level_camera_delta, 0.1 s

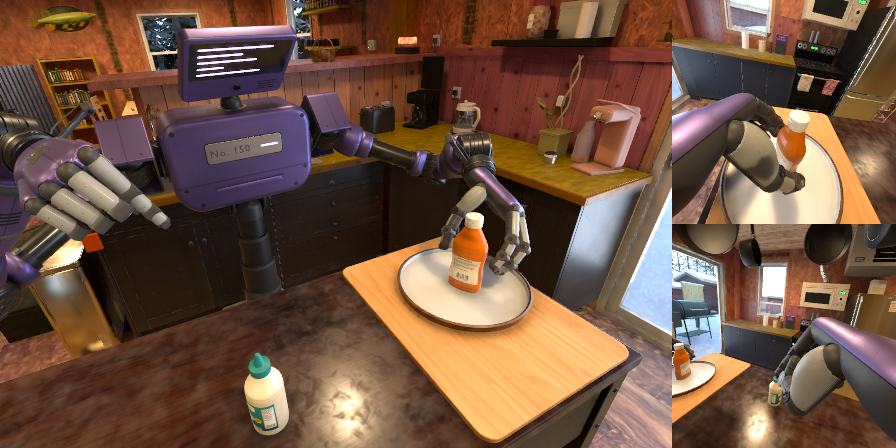R -339 275 553, 67 74 1, 47 -42 -77, 0, tips 37 77 140, 30 84 218, 11 76 130, -17 70 116, -39 68 105. L 322 500 743, -53 71 -47, -67 0 74, 114, tips 27 -12 218, 36 -152 219, 7 -152 219, -22 -153 213, -47 -167 187. Camera 1595, -2 48 88, 100 5 0

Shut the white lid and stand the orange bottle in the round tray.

R500500500t500500500i500500500m500500501r500500500l500500500 L504495503500500500501t500501500i501500500m500500500r500499500l499499500
